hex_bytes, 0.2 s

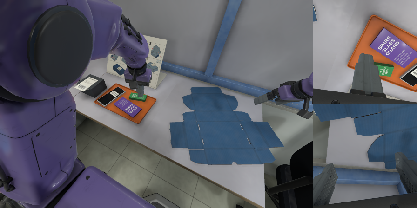R 503 426 393, -6 90 43, -100 -6 -3, 94. L -69 394 414, 0 100 7, -97 -1 23, 0. Base. Camera 576, 0 75 66, 100 0 0

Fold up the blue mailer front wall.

8AF77C7ED84A8AA7FD000800800800800800800FF1800800800
